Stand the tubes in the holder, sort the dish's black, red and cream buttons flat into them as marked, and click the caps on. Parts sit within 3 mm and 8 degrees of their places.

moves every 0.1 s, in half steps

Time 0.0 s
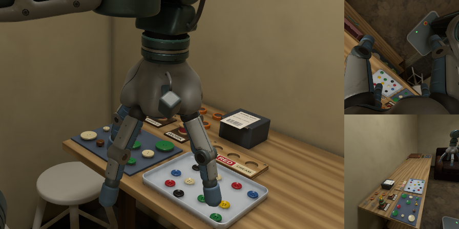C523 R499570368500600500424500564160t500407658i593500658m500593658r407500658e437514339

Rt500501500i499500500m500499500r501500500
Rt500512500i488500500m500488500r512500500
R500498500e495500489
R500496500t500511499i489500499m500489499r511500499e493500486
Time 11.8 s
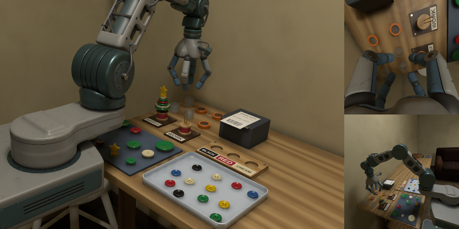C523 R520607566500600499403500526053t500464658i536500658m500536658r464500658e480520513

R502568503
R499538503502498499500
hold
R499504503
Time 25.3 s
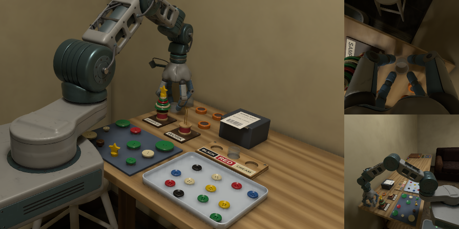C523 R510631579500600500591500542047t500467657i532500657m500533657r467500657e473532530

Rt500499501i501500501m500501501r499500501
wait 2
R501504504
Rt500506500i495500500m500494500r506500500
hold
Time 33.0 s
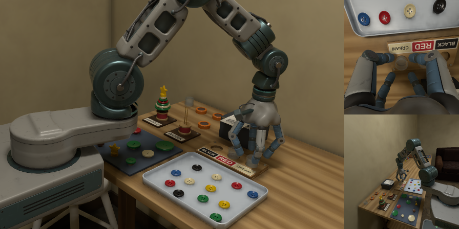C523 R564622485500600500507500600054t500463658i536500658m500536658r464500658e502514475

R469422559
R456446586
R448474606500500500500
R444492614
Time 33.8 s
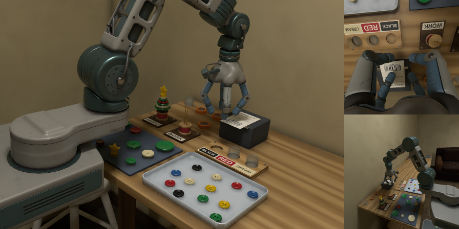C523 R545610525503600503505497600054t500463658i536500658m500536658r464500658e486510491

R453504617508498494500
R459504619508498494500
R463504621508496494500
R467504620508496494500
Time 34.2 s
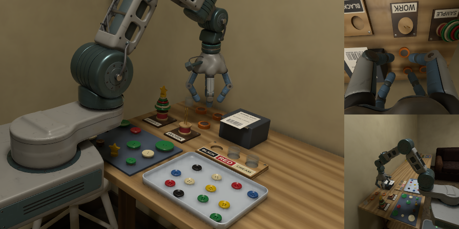C523 R536610549507599509502491600054t500463658i536500658m500536658r464500658e481513502

R470504621508496494500
R470504621510496493500
R471504623510498493500
R471506623508498494500
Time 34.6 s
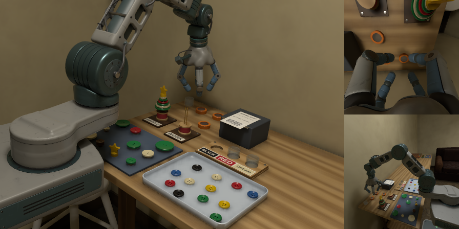C523 R529610575511598515500485599054t500463658i536500658m500536658r464500658e479520516

R474516613
R479530598
R488542573
R496550541
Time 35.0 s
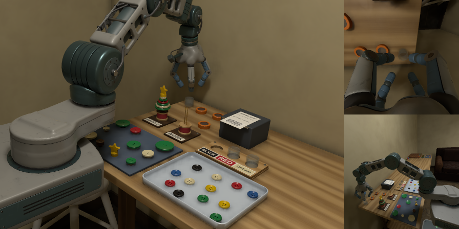C523 R524615595511598516499484599054t500463658i536500658m500536658r464500658e477533529

R501540516
R502520506
R501508504
hold
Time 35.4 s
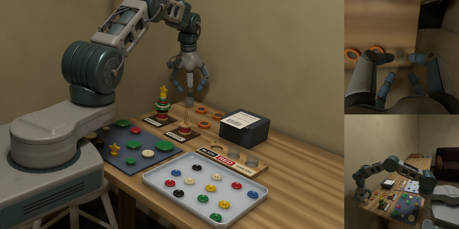C523 R524620596512598517499483599054t500463658i536500658m500536658r464500658e478536531

hold
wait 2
R503502505
hold
R505504504
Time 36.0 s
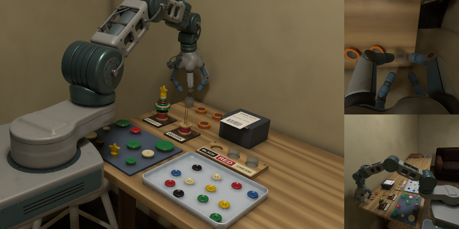C523 R524620596512598517499483598054t500463658i536500658m500536658r464500658e478536531

hold
hold
R501502504
R501506504t500501500i499500500m500498500r501500500
R502528506t500504499i494500498m500493498r506500498
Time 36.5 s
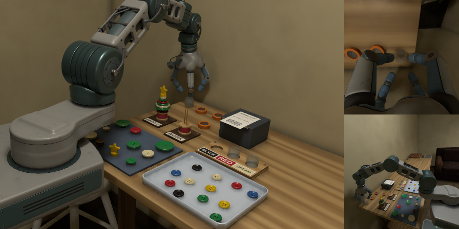C523 R525620596512598517499483598054t500463658i536500658m500536658r464500658e478537531

R500552507t500504500i497500500m500497500r503500500
R502556506t500504499i494500498m500494498r506500498
R501544504t500499500i501500500m500501500r499500500
R502524503t500499500i501500500r499500500
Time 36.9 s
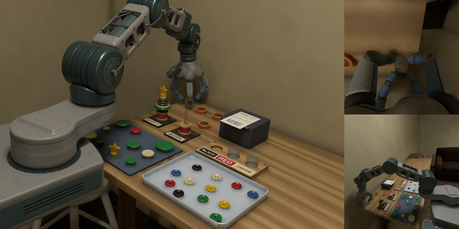C523 R525630597512598517499483599044t500467657i531500656m500531657r469500656e479541532

R501510504t500499501i502500501r498500501
hold
Rt500501500
hold
Rt500506500i496500500m500496500r505500500
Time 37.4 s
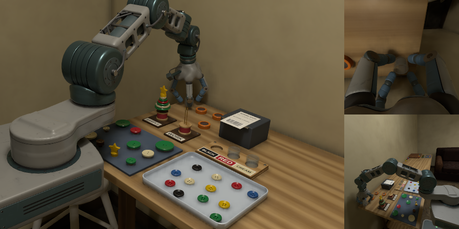C523 R525631597512598517499483598047t500467657i534500657m500533657r467500657e479541533

Rt500505500
Rt500505500i496500500m500496500r505500500
Rt500505500i496500500m500496500r505500500
Rt500505500i496500500m500496500r505500500
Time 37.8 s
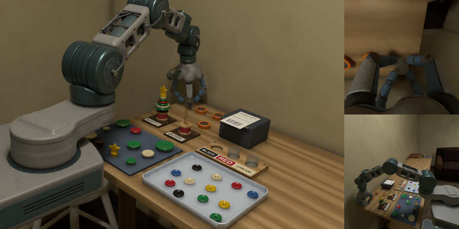C523 R525631597512598517499483599036t500473658i529500657m500529657r472500657e479541533

Rt500505500i496500500m500496500r505500500
Rt500500499i496500500m500501500r501500500
Ri495500500r499500500
Rt500505498i495500498m500494498r507500497
Rt500509497i491500496m500488496r513500495
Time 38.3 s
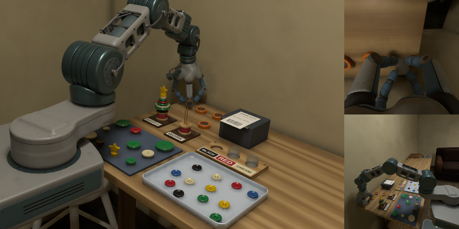C523 R525631597512598517499483599033t500476657i525500658m500527657r474500658e479541533

Rt500509497i490500495m500488495
Rm500489496
hold
hold
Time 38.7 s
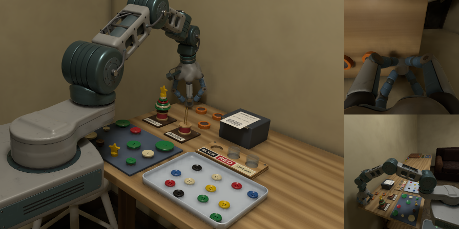C523 R525631597512598517499483599031t500476657i525500657m500527657r475500658e479541533

R502490503
R502464503
R503434501
R502414496
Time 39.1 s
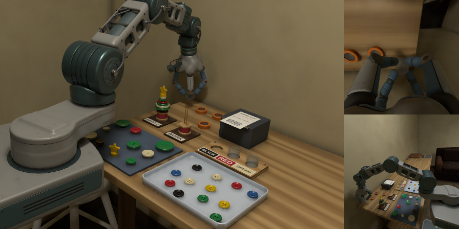C523 R525621596512598517499483598031t500476657i525500657m500527657r475500658e479538531

R506412477500498500500
R510424450t500509497i488500495m500487495r514500494
R515446425t500510496i487500494m501485494r516500493
R518474411t500511496i486500494e518428411
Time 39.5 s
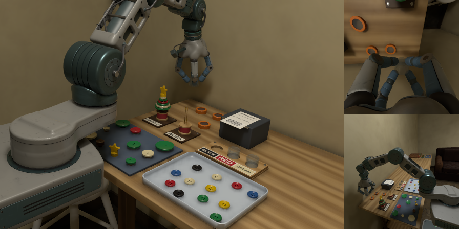C523 R527606584512598518498482598031t500477657i524500657m500526657r475500658e477524521

R520496403m501485494
R519506401t500509496i489500495m501487495r514500494
R519508399t500508497i490500496m501489496r512500495
R518510397i491500496m501489496r511500495
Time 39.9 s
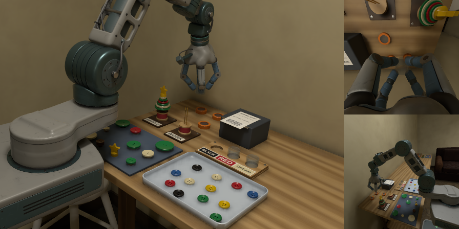C523 R532606562512598518498482598031t500477657i525500657m500527657r475500658e477514508

R516510398498498501500m501489496
R519510399m501489496
R519510399
R517510400
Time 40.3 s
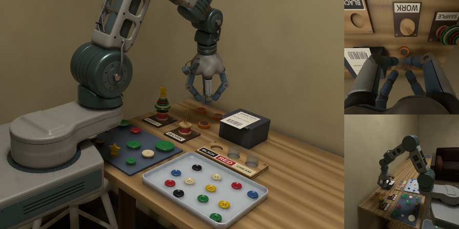C523 R536608541512598518497482598031t500477657i525500657m500527657r475500657e477508494

R517508400
R517508400
R519508401498500501500m501489495
R516510405498498501500m501489495
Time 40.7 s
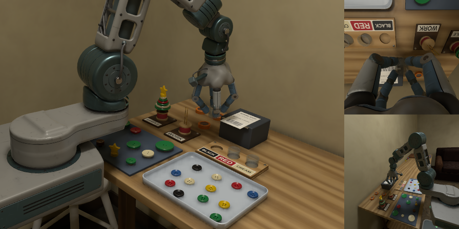C523 R540609519511598518497482598031t500477657i525500657m500526657r475500657e476505482

R514508416m501489495
R511506433m501489496r511500496
R507504457t500508496m502489496
R502504482m502489496
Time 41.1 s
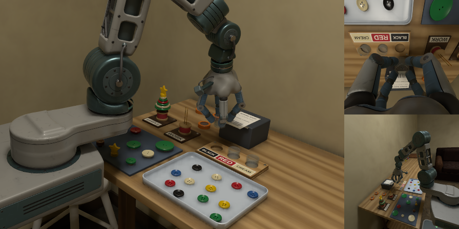C523 R542610506511598518496482598031t500477657i525500657m500527657r475500658e476504475

Rm502489496
Rm502489496
Rm502489496
Rm502489496
Rm502489496
Rm502489496
R495502503m502489496
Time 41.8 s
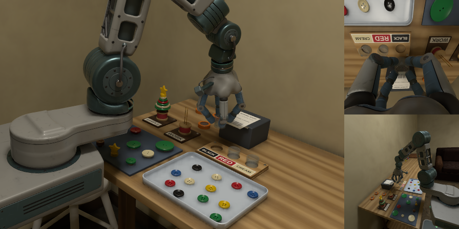C523 R542610506511598518496482598031t500477657i525500657m500527657r475500658e476504474

Rm502489496
Rm502489496
Rm502489496
Rm502489496
R497508502m502489496
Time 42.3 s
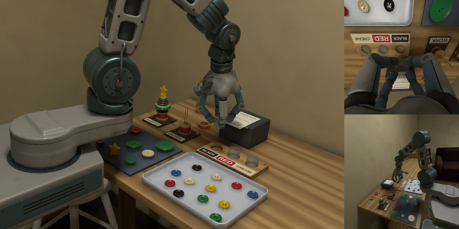C523 R542610506511598518496482598031t500477657i525500657m500527657r475500658e476504474

R498534501m502489496
R497560499m502489496
R497578499m502489496
R497580499t500509496i490500496m502487495r513500495
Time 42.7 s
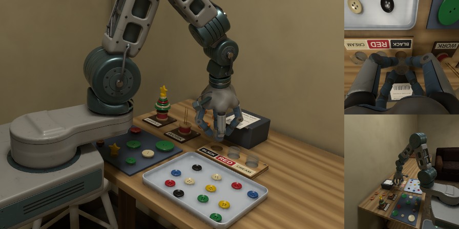C523 R541622505511598518496483598031t500477657i525500657m500527657r475500658e483506477

R498564501t500510496i489500495m502486494r514500494
R497544502t500511495i487500494m503484493r516500493
R497522502m503484493
Rt500510496i489500496m502487495r513500495
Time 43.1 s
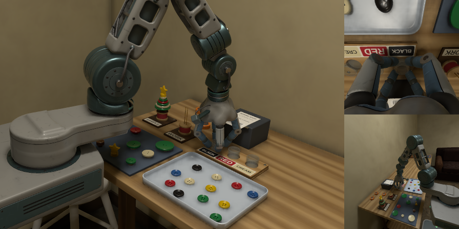C523 R541630505511598518496482598030t500477657i524500657m500526657r475500658e490509480

Rt500509496i491500496m502488495r511500495
Ri490500495m502486494r513500494
Rt500511496i488500495m503485494r515500494
Rt500505498i494500498m501492497r508500497
Rt500500499i500500501m500501500r499500500
Rt500498500i502500500m500502500r498500500
Rt500496500i504500500m500504500r496500500
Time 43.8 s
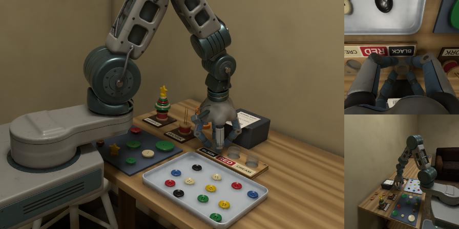C523 R541630505511598518496482598034t500476657i526500658m500529658r473500658e490509480

Rt500489501i511500500m500510500r490500500
Rt500486501m500510500r490500500
Rt500486501i507500500m500505500r493500500
Rt500488501
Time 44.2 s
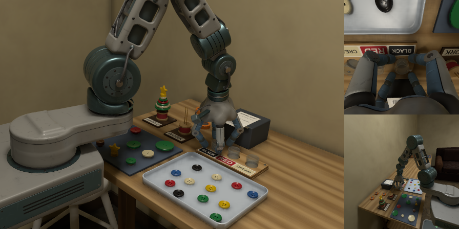C523 R542629505511598518496482598052t500466656i536500658m500537658r464500658e489508480

Rt500490501
hold
R497496502
R497476502t500495502
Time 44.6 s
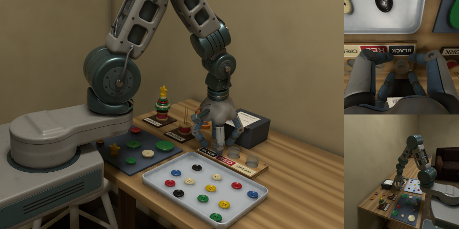C523 R541629505511598518496483598059t500459657i536500657m500537658r463500658e489508480

R497460502t500500501
R498454501t500505500
R499468503t500506500
R498486504
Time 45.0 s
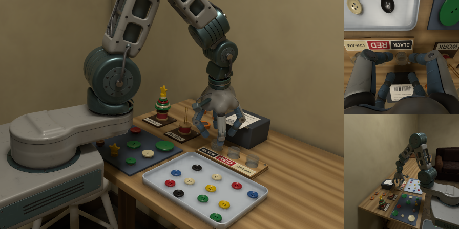C523 R542620505511598518496482598057t500461658i536500657m500537658r463500658e483506477

hold
R498502504t500501500
hold
Ri501500500
Rt500492502i514500503m500508502r488500503
Rt500474505i537500505m500526505r459500503
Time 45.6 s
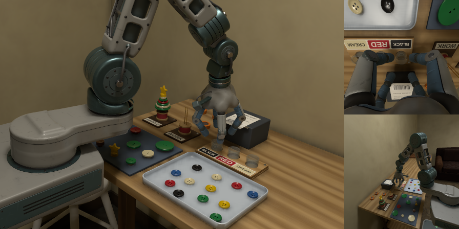C523 R541620505511598518496482598057t500462658i539500658m500538658r461500659e482505477

Rt500460503i566500494m500545503r436500495
Rt500455497i571500481m500548498r434500484
Rt500468495i553500477m500534495r455500482
hold
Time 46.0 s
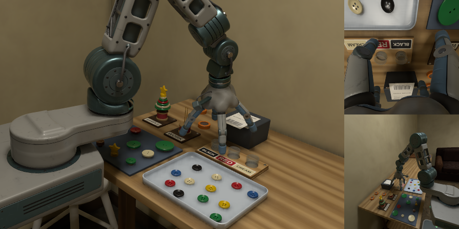C523 R541620505511598518496482598155t500412659i612500648m500587660r392500650e482505477

Rr486500490
Ri505500496r491500493
R498500504t500505500m500495500r492500494
R498480501498498501500t500512500m500489500
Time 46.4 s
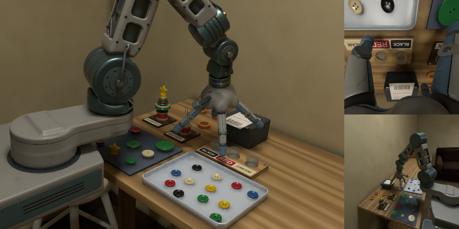C523 R541620505511598518496482598160t500408658i623500639m500592658r378500640e482505477

R500458493495494503500m500489500
R505450463492492503500t500510499m500490499
R510458436491490504500t500510499m500490499
R514474416491490504500t500511500m500489500
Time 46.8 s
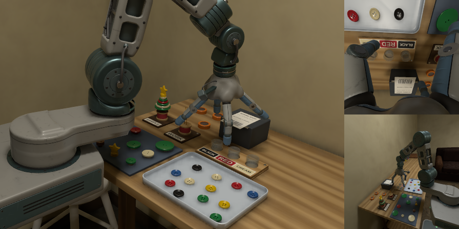C523 R543610498509599514491487599136t500423657i624500638m500578658r376500638e478504471

R517490410491490504500t500512500m500488500
R516498408491490504500t500512500m500488500
R516502408492490506500t500512500m500489500
R516508408490490507500t500512500m500488500
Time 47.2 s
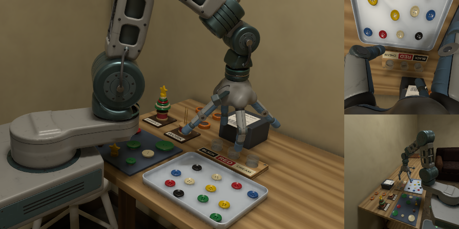C523 R546609478505600509484492598107t500438657i624500638m500564658r376500638e479503464

R515516411489490505500t500512500m500488500
R511534423491490504500t500512500m500488500
R509548441492492503500t500512500m500488500
R504556466492494503500t500512500m500488500
